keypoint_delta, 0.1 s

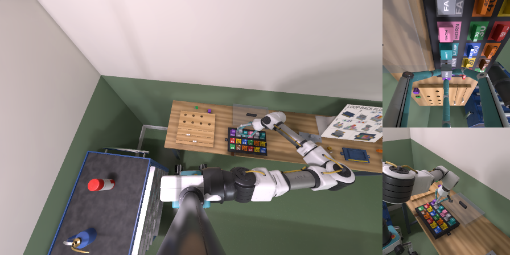R 368 1027 371, -46 89 6, -55 -23 -80, 26, tips 0 -20 199, 19 12 199, -14 8 198. Base. Camera 1112, -1 93 36, 100 1 0

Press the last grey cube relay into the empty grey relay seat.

R499500500494497487510504511t500504499i496495498m500500500 B500500500
